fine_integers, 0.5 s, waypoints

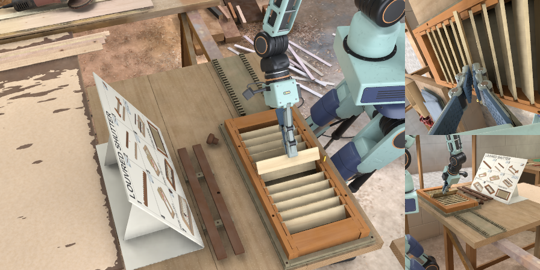R 296 285 81, -15 62 -77, 18 -75 -64, 4. Camera 548 1135 1056, -2 -69 -73, -100 5 -2
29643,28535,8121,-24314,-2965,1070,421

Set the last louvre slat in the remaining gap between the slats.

29516,29146,6965,-24220,-3053,1141,0
